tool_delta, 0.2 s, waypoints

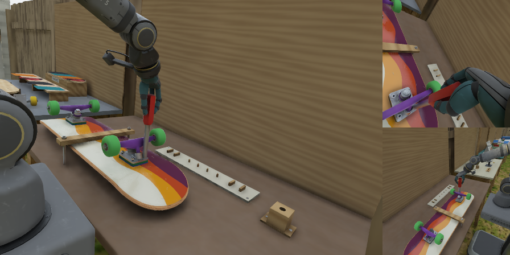R -100 143 615, 0 100 -1, 31 1 95, 23, tips 13 22 104, 18 57 105, 3 58 105. Base. Camera 377, 4 28 96, 99 -14 0

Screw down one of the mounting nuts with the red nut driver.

R499501500499500556485t502515496i499490497m500496498 B500500500
